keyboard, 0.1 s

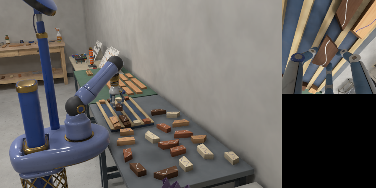R -204 715 1896, 0 100 0, -95 0 -31, 50, tips 0 -41 151, 24 15 150, -25 15 150. Base. Camera 807, -1 32 95, 100 3 0

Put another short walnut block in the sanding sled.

> x15 B 0 22 0.0
